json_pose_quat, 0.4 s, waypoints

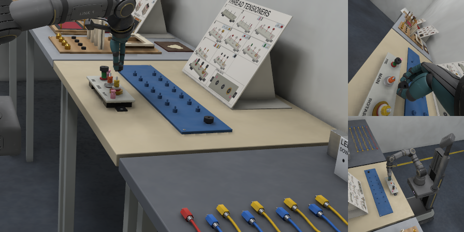R 439 -23 93, 1 0 -100, 38 92 0, 17, tips 13 25 104, 20 52 105, 5 56 105. Base. Camera 35 -1536 470, 34 89 -31, 94 -33 8
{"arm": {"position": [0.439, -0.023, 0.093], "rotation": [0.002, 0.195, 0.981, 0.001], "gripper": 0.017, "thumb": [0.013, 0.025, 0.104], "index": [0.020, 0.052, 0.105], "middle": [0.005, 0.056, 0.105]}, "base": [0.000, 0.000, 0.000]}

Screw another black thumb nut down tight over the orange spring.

{"arm": {"position": [0.425, 0.002, 0.086], "rotation": [0.002, 0.125, 0.992, 0.001], "gripper": 0.002, "thumb": [0.014, 0.037, 0.100], "index": [0.019, 0.047, 0.103], "middle": [0.005, 0.050, 0.103]}}
